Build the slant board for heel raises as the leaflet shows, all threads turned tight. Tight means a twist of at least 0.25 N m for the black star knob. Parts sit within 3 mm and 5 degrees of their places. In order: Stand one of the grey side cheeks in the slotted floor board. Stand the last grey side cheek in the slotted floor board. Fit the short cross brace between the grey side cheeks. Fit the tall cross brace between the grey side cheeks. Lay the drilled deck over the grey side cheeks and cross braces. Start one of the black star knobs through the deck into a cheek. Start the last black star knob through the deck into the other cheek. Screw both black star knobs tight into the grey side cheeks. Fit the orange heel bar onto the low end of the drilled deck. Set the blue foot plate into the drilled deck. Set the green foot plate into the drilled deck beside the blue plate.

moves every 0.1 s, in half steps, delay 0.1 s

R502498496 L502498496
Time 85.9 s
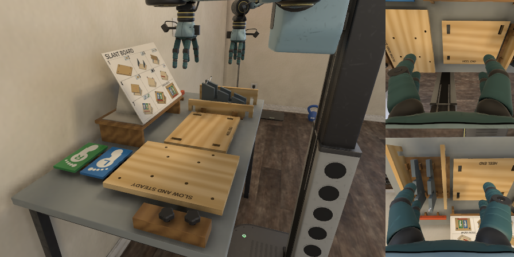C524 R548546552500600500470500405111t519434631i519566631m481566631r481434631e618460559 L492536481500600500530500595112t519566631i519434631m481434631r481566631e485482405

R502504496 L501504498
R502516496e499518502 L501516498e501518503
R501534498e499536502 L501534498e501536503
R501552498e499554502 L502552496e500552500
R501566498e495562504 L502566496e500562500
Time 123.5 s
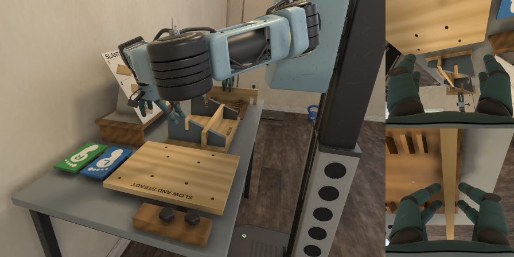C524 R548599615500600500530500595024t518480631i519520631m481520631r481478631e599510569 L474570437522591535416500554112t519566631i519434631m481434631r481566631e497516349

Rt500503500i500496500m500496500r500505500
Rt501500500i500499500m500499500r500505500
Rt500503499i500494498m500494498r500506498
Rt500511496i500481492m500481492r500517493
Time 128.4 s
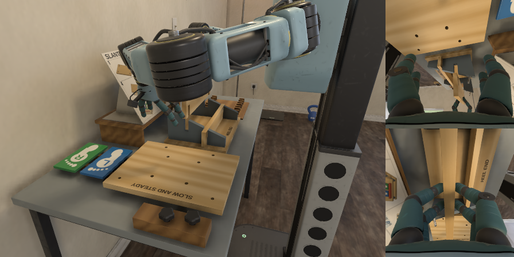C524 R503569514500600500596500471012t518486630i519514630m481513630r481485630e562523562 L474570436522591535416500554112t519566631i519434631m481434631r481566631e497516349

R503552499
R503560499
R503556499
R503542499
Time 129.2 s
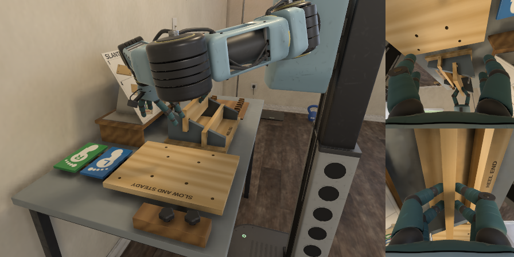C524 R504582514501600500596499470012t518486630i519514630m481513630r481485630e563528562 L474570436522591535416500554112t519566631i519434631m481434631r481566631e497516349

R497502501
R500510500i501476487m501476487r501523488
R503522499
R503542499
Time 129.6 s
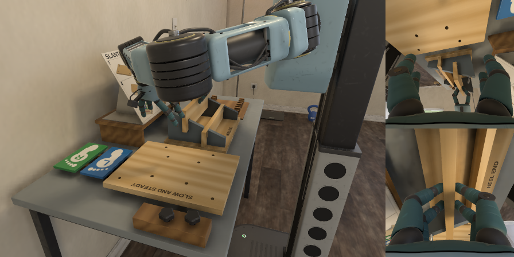C524 R503583514501600500596499471012t518486630i519514630m481513630r481485630e563528561 L474570436522591535416500554112t519566631i519434631m481434631r481566631e497516349

R503556499
R503560499
R503554499
R504538497
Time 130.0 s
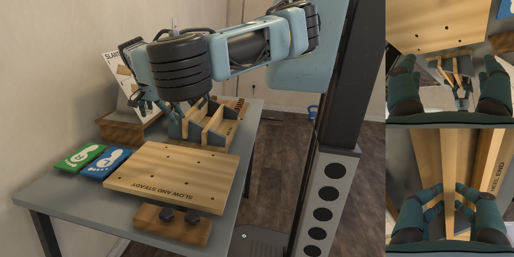C524 R503591514501600500596499470012t518486630i519514630m481513630r481485630e564531560 L474570436522591535416500554112t519566631i519434631m481434631r481566631e497516349

hold
hold
hold
Ri501475487m501475487r501523488
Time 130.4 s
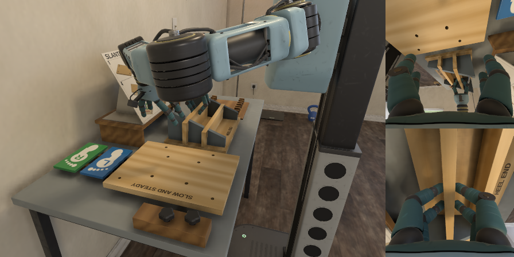C524 R503596514500600500596500470012t518486630i519513630m481513630r481485630e564532560 L475570436522591535416500554112t519566631i519434631m481434631r481566631e497516349

hold
Rt500508497i500487495m500487495r500512495 L513488509502504505500t500488500i500512500m500512500r500488500
R502500501t500501500i500501500m500500499r500500501 L535466528503512515500
R502494501t500498500i500502500m500502500r500498500 L563450555505522528500t500489500i500511500m500511500r500489500
R502488501t500496500i500504500m500504500r500496500 L592444581506532540500t500494500i500507500m500507500r500493500e475480532
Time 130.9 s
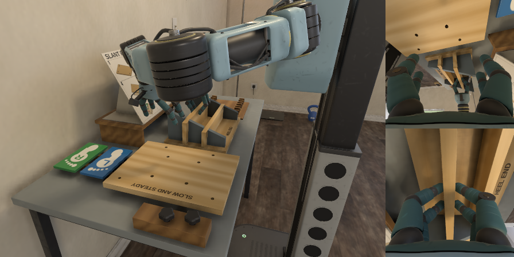C524 R503596514500600500596500471013t518485630i519514631m481514631r481485630e564532560 L476569437521591536417498555099t519557632i519442632m481442632r481558632e497515349

R504468500500492500500t500489500i500511500m500511500r500489500 L614452600504540546500t500494500i500510501m500510501r500490501e460480560
R504440502497480501500t500476500i500525500m500525500r500477500 L630468613502542549500t500497500i500503500m500503500r500497500
R502420501493462501500t500471500i500530500m500530500r500471500 L637480617500544550500t500499500i500501500m500501500r500499500
R502412501488440500500t500478500r500477500 L639490620500544550500t500489500i500516500m500516500r500484500
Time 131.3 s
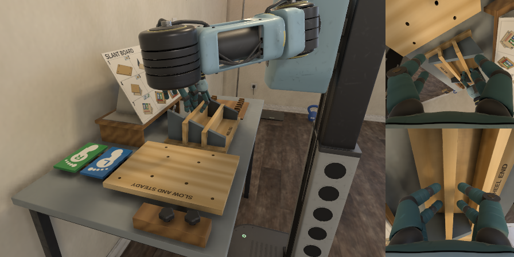C524 R503592514500600500597500474036t518473631i519525631m481525631r481475631e564531561 L491561451506594535431479570082t519550631i519451632m481451632r481549632e492512356

R502414501486424501500t500489500m500513500 L629492610502540547500t500499499i500501499m500501499r500499499
R501418503484414500500 L612492596503534540500t500492500i500512500m500512500r500488500
R499424506483410502500i500502500 L583494569502526529500t500505500i500493499m500493499r500507499
R496428511484410505500 L549496539
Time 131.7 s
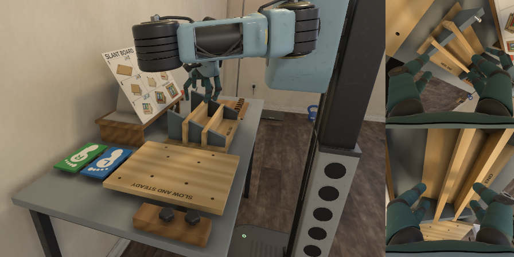C524 R503578514501600493600500510079t518452631i519548631m481547631r481453631e565526563 L511560470489593535456464582072t519545631i519457632m481457632r481543632e484511382

R489436519483410506500 Li500493499m500493499r500507499
R486446526482410508500
R480454537483410511500 L502500496
R476464548481412514500
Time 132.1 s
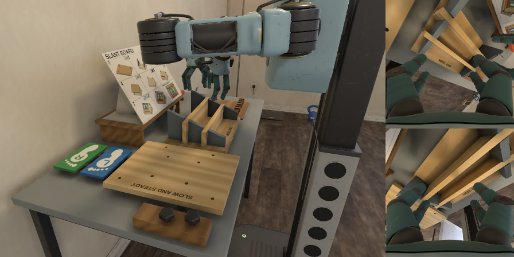C524 R502568517504599485583505556080t518452631i519549631m481548631r481452631e565522564 L517559475485592536465461585080t519549631i519452631m481452631r481548631e484510391

R473472558480412516500
R469480565479412518500
R467484568478412520500
R464486569478412520500
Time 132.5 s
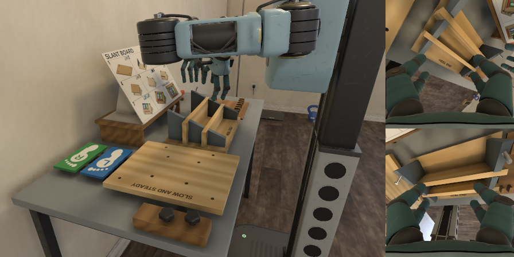C524 R498563525506597476547519586080t518452631i519549631m481548631r481452631e566520565 L517559475485592536465461585081t519549631i519452631m481452631r481548631e484510391

R466486570478412520500
R464486569479412521500
R467486564480418519500
R472488555484428516500
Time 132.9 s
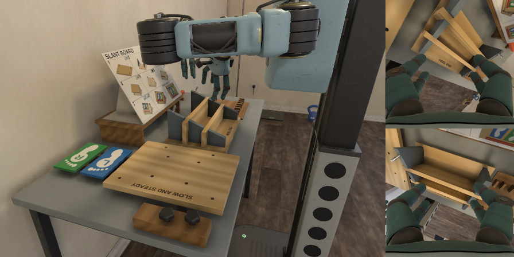C524 R492561537510594467500533594080t518452631i519549631m481548631r481452631e562520564 L517559475485592536465461585081t519549631i519452631m481452631r481548631e484510391

R480492539489446512500
R490494522
hold
R501498503
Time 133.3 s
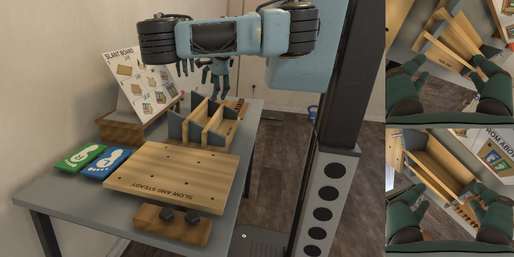C524 R488559544515592463466539586080t518452631i519549631m481548631r481452631e556519561 L517559475485592536465461585081t519549631i519452631m481452631r481548631e484510391

hold
hold
hold
B500500505
B499500515
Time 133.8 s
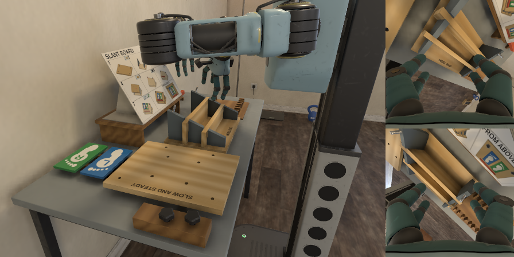C524 R488559545515592464465539585080t518452631i519549631m481548631r481452631e556519561 L517559475485592536465461585081t519549631i519452631m481452631r481548631e484510391

B498501527
B497501538
B497501547
B497501556
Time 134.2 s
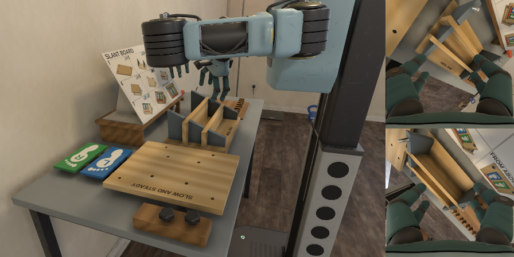C524 R480559536518592465458539582080t518452631i519549631m481548631r481452631e549519558 L515559468482592535458461582081t519549631i519452631m481452631r481548631e488510384

B496501564
B495501572
B495501577
B495501581
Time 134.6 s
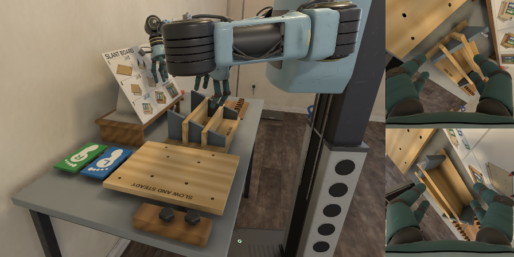C524 R465559514524592469443539572080t518452631i519549631m481548631r481452631e530519549 L512560454476592531443461572081t519549631i519452631m481452631r481548631e501510366

B495501583
B495501585
B495502584
B495502582
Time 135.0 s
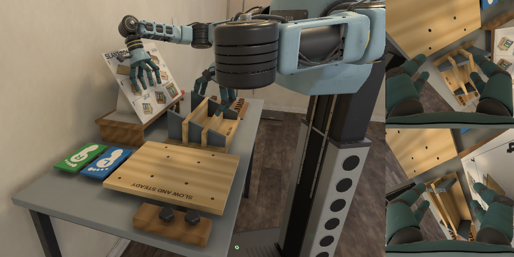C524 R453559482531592476428539557080t518452631i519549631m481548631r481452631e507519532 L513559435469592524427461557081t519549631i519452631m481452631r481548631e522510347

R504498497 B495501577
B495501572
B496501566
B496501558
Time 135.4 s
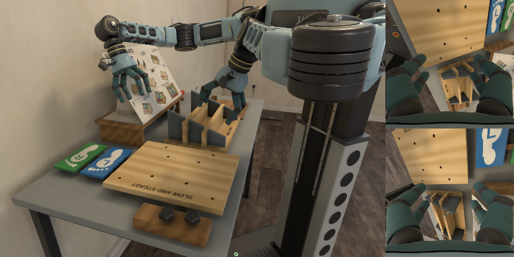C524 R449559451535592483417539540080t518452631i519549631m481548631r481452631e491519511 L518559418465592517417461540081t519549631i519452631m481452631r481548631e546510334

B497501549
B498501539
B499501528
B499500517
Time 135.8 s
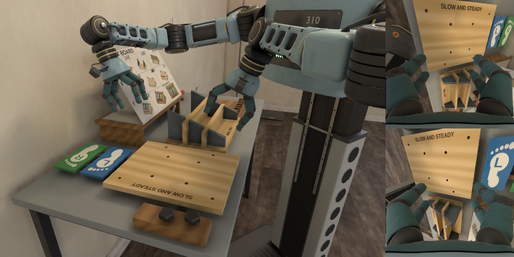C524 R450559432537592488412539529080t518452631i519549631m481548631r481452631e483519495 L523559408463592512412461528081t519549631i519452631m481452631r481548631e563510329

hold
hold
hold
hold
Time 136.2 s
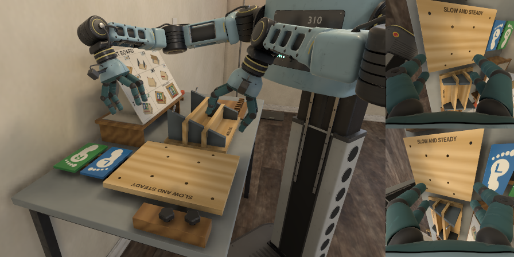C524 R450559429537592488412539527080t518452631i519549631m481548631r481452631e481519492 L523559407463592511412461527081t519549631i519452631m481452631r481548631e566510328

hold
R504528500 L503530499
R504562502 L504564500
R504604505 L504606502
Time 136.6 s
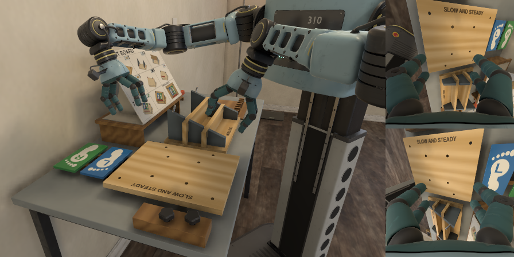C524 R450561429537592488412539527080t518452631i519549631m481548631r481452631e481519492 L523561407463592511412461527081t519549631i519452631m481452631r481548631e566511328

R504632505 L504632502
R504648505500502500500 L505648503500502500500
R506650506 L505650503
R506634506 L506634501e510562515
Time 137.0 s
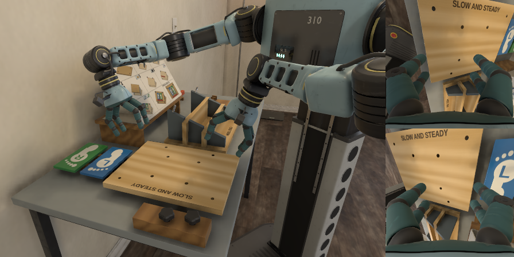C524 R450581430538592489412540527080t518452631i519549631m481548631r481452631e483525492 L523582408463592511412461527081t519549631i519452631m481452631r481548631e567520329

R506608506 L506608501e508548514
R504568505 L506570501
R503534504
hold
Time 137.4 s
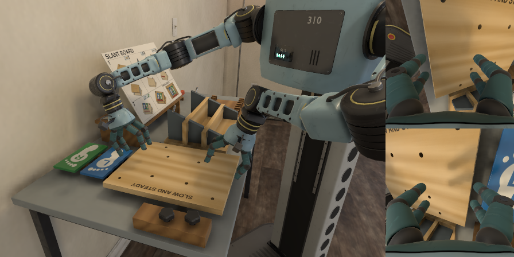C524 R451598431538592488413540528080t518452631i519549631m481548631r481452631e485531489 L523598408463592512412461527081t519549631i519452631m481452631r481548631e569529331

L503502499
hold
R503498499
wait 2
R504498497
hold
R504498497
hold
